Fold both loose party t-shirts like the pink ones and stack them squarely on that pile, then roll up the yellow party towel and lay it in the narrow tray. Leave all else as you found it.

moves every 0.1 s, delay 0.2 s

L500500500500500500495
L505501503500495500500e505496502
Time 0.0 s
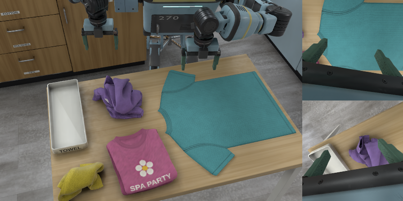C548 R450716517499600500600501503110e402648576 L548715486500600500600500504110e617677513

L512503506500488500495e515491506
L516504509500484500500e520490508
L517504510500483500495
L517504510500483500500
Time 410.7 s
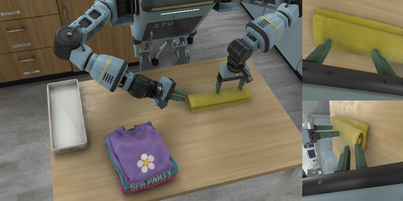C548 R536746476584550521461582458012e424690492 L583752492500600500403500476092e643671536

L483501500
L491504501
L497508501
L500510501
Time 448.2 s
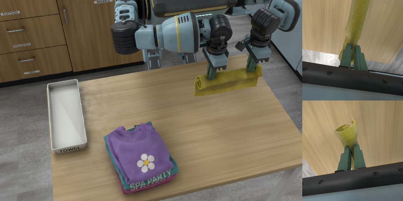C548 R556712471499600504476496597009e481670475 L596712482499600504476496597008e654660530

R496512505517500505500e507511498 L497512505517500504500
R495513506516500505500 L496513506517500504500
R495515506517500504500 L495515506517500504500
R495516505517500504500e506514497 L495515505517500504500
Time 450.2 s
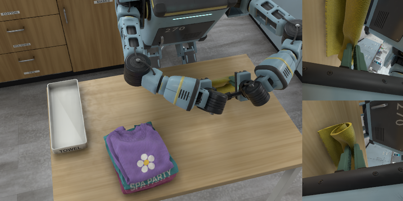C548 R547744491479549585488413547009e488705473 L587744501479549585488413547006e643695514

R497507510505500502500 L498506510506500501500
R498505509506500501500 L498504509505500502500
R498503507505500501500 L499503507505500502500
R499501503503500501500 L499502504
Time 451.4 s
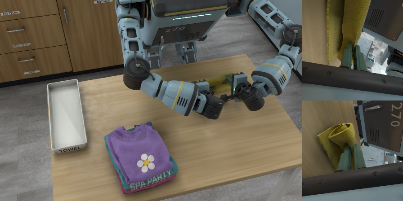C548 R545748497478538590491407537009e488711475 L585748508478538590491407536006e643701515

hold
R500503499 L501502499
R500505498499500500500 L501505498499500499500
R500506497 L501506497
R500505496499500500500 L501505496499501500500
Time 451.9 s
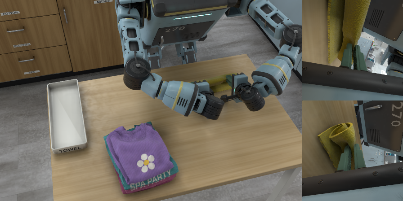C548 R546749496478538590491407537009e488711475 L586749507478538590491407537006e643701515

R501505495498500500500 L501504495499501500500
R501503494498500499500 L502503494498500499500
R502502494498499499500 L502503494497500499500
R502502493498500500500 L502503493
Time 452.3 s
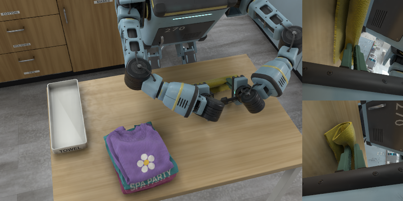C548 R546751494478540589491408539009e489712475 L586751505478540589490408539006e642702514

R502502492498500500500 L502502492498500500500
R501502491498500499500 L502502492498500500500e496496497
R502502492497500499500 L502501492498500499500
R502501494 L502501493498500499500
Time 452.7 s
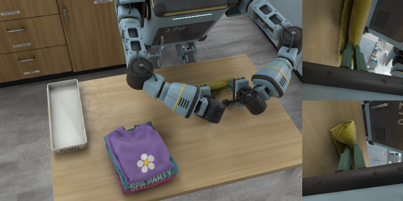C548 R547752491478543588490410542009e490712475 L587752502478543588490410542006e641702513

R501500496
R500500499499500500500
hold
hold
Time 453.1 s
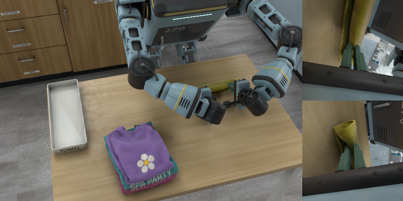C548 R547752489479545587489411544009e492711475 L588752500479545587489411544006e640701512

R500502497498500499500 L501501497497500499500
R501503495495500499500e499494499 L501503495494500499500
R502504494494500499500e502490498 L502504494494500499500
R502504493494499499500e500493500 L502504494494500499500
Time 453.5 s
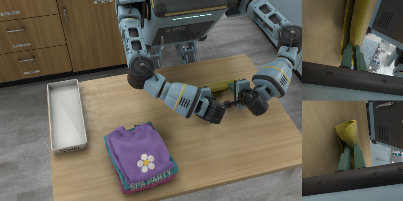C548 R547753488480548585489413547009e491710475 L588753499479549585488413547006e640700513

R501504493494500498500e498497499 L502504494494500498500
R501503494494500498500e497496499 L501504494494500498500
hold
R500501499
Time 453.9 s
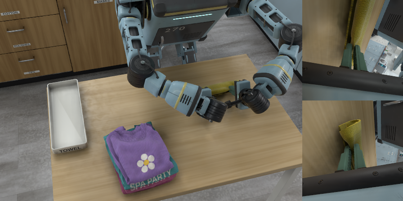C548 R548754485480555581487417554009e492708475 L588754497480556581486417554006e640699513

R500501500
hold
R500500500499500500510 L500500500499500500505
R500499501 L500499501
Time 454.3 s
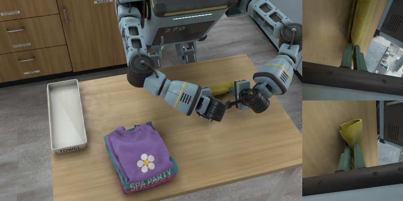C548 R548755485480557580486418555009e491707474 L588755496480557580486418555006e640698513

R499497503500500500504 L500497503500500500511
R499496503 L499496503
R500497501 L499497501
R501498496498500500500 L501498496499500500500
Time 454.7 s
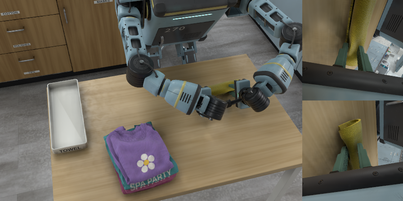C548 R548754486480557580486418556022e490707474 L588754497480558579486418556022e641697513

R502499492497500500500 L502499492497500500500
R503499489497500499500 L503499489496500499500
R503500488496500499504 L503500488496500499505
R502498489494500498500 L502498489495501499500
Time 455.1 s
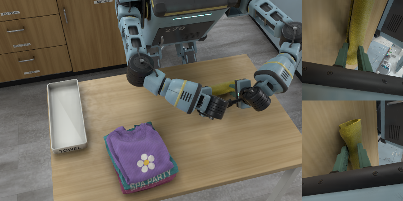C548 R549753484481560578486420558022e491706474 L589753495480560578486420558022e641697513

R502495492492500498504 L502495492492500498508
R502492494491500498500 L501492494491500498500
R502492496490500498504 L501491496490500498505
R500492498488500497500e488482496 L501493497487500497500
